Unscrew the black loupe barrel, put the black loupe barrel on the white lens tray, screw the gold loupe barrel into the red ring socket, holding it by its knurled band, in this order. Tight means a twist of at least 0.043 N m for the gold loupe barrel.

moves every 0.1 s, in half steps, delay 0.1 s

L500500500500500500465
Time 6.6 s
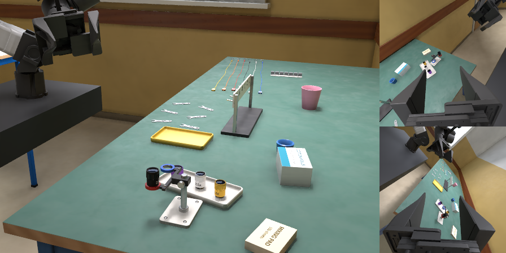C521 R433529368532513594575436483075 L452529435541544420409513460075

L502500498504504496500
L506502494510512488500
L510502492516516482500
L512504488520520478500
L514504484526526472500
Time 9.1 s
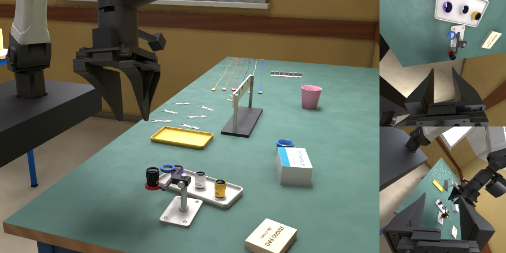C521 R433529368532513594575436483075 L483554394499595470590488458040

L526538462522594496500
L520532472518574500500
L514526478512556502500
L510522486508542504500
L508518492506532504500
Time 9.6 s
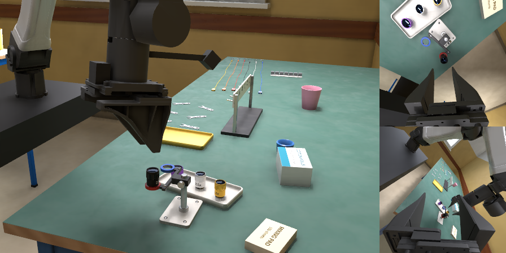C521 R433529368532513594575436483075 L488561386487599489544496410040

L506514494506522502500
hold
hold
hold
L502514502502500504496
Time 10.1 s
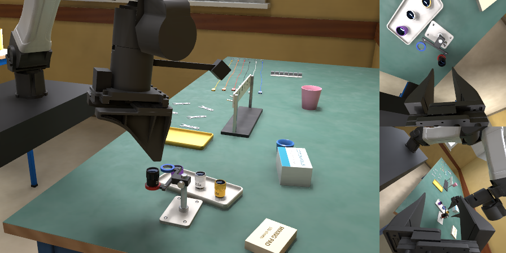C521 R433529368532513594575436483075 L489563385485599493533499405040

L502526506502498508500
L502538504502498508500
L502540504502498506500
L500538502
L500532502502500504500
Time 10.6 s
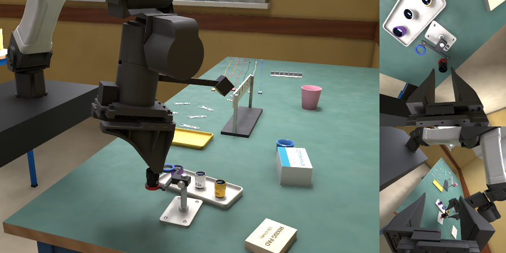C521 R433529368532513594575436483075 L490569386481598494534501406036

L500524502
L500520500
hold
hold
L500506502
hold
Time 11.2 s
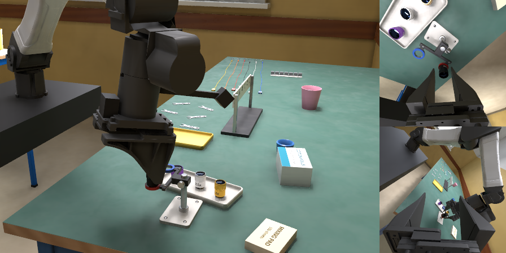C521 R433529368532513594575436483075 L490573386480598495534502406036

L498508500500500502480
L500506500
hold
hold
L500504500502492500500
L500494496500452498496
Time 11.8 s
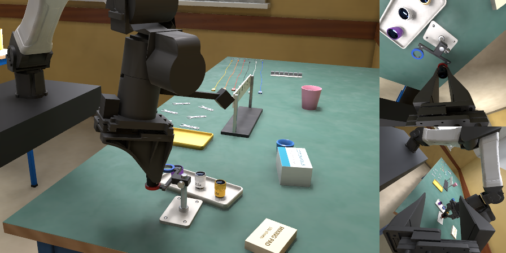C521 R433529368532513594575436483075 L490573385480598494534502406019

L504484492500406496500
L510482496500378496500
L514480498500372494500
L510480494500372494500
L510480494500370494500
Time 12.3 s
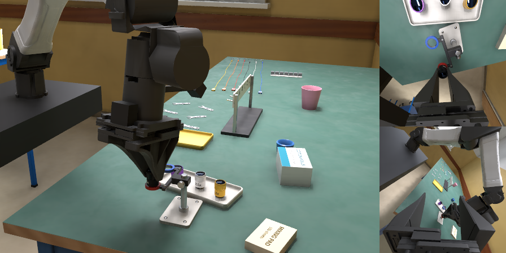C521 R433529368532513594575436483075 L490573386491599485593503463019

L510480494498372494500
L510480494500372494500
L508482496500372494500
L508480498502372494500
L508478498500372494500
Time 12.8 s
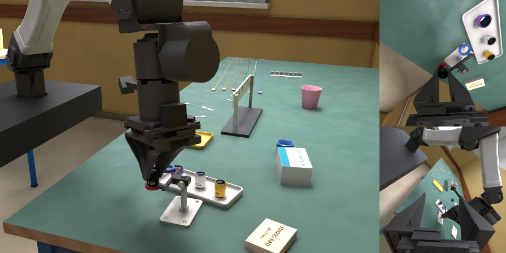C521 R433529368532513594575436483075 L490573386508599490575501566019

L508476498500372494500
L508476498502370492500
L508478498502372492500
L508476498502372492500
L506478498502372494500
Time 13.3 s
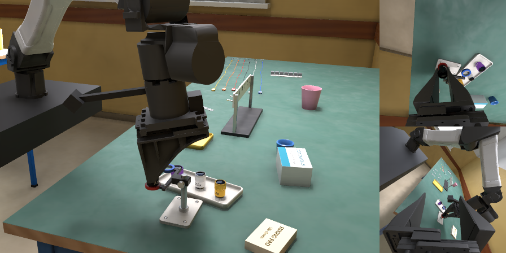C521 R433529368532513594575436483075 L489572386512599507476496597019

L504480498502376494500
L502480496502384494500
L506482498502424496500
L508482502500466496500
hold
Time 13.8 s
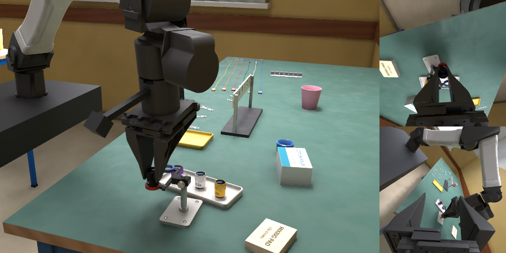C521 R433529368532513594575436483075 L488572386502599517410494544019

hold
L502482500500500498511
L504482500
hold
hold
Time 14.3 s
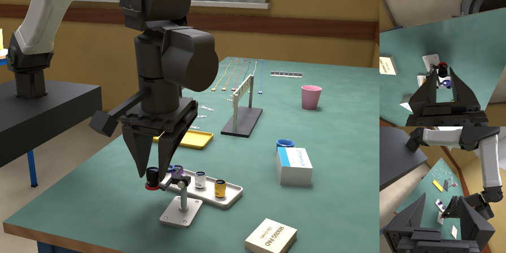C521 R433529368532513594575436483075 L489572386502599517410494543030

L502488500500508496500
L506490502498550496500
L510494504496594496500
L502498498494622498500
L496498498496630500500
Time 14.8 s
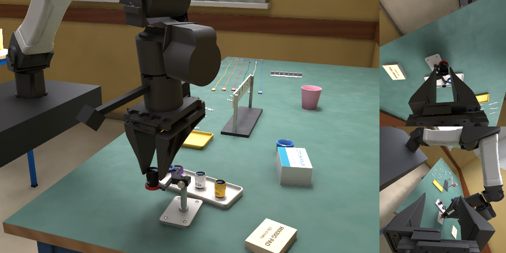C521 R433529368532513594575436483075 L489571385510599512435497576030

L500498502496628500500
L502498500496628500500
L502500498496628500500
L502502496496630500500
L502502494494628500500
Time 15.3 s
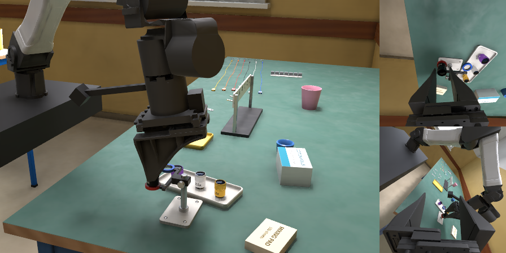C521 R433529368532513594575436483075 L489572386513599495539499592030

L502502494494628502500
L498502498496628502500
L498498498496626502500
L496496498496626502500
L496494496496626502500
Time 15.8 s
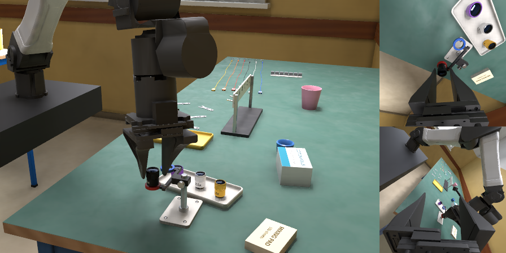C521 R433529368532513594575436483075 L490572385499599484600502507030

L498492494494628502500
L500492494494628502500
L502494496494624500500
L502496496494614500500
L498498496496574500500
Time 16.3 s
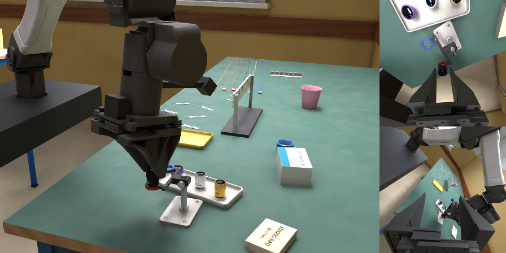C521 R433529368532513594575436483075 L490571385484598490562502421030

L496498498500534502500
L500498502
L498498498500502500500
L500500500
hold
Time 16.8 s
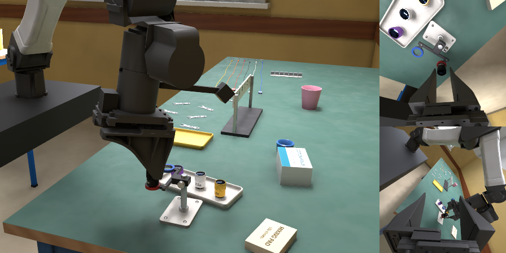C521 R433529368532513594575436483075 L490571384481598494533501406030

hold
L498506504502500500500
L498510504504500502500
L498510506
L498510504502498502500
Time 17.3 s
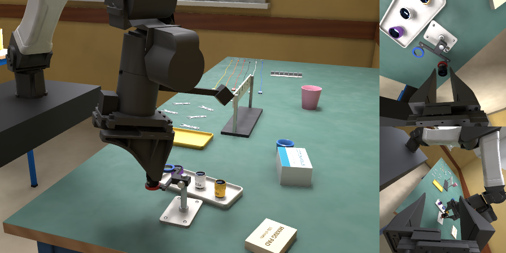C521 R433529368532513594575436483075 L489572385480598495533502406030

L496510502
L498506500502500500500
hold
hold
L500506500500500500486
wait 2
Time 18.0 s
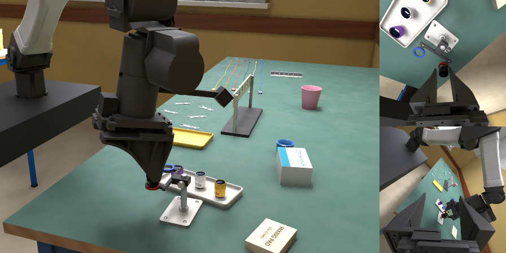C521 R433529368532513594575436483075 L489572385480598495533502406019

hold
L500502502502474500496
L504494500500428498500
L506490498500390496500
L508488500502374496500
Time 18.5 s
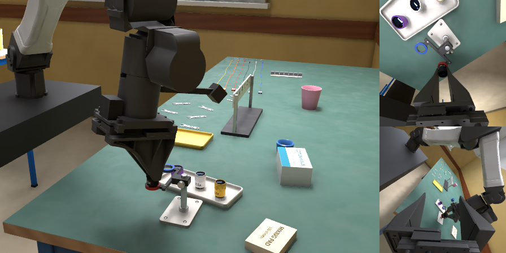C521 R433529368532513594575436483075 L490572385483598490560502420019

L508486498502372496500
L508484498502372496500
L508484496500372494500
L506486498500372494500
L506486498500372496500
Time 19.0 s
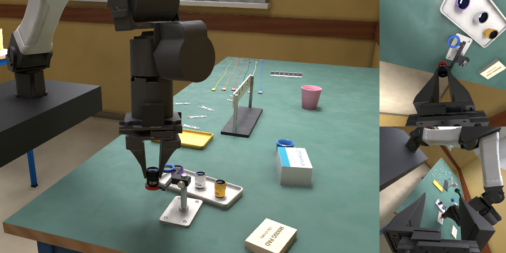C521 R433529368532513594575436483075 L490572386500599485599502517019

L504486500502372496500
L504484502502374496500
L504482500502372496500
L504482500502372496500
L504480498502370494500
